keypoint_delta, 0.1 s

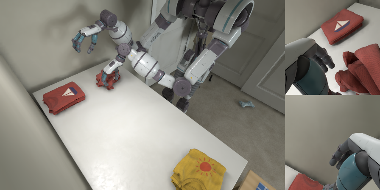R -332 518 844, -37 87 -34, -63 -50 -59, 51, tips 21 22 153, 30 93 154, 6 94 154. L -189 756 847, -1 100 1, 77 1 64, 66, tips 21 -15 153, 30 -101 155, 6 -101 154. Base. Camera 841, 4 73 68, 100 -5 0

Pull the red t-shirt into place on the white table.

R500500500503502503497497498t500500500i500500500m500501500 L494517499498499509501499492t500500500i500500500m500500500 B500500500
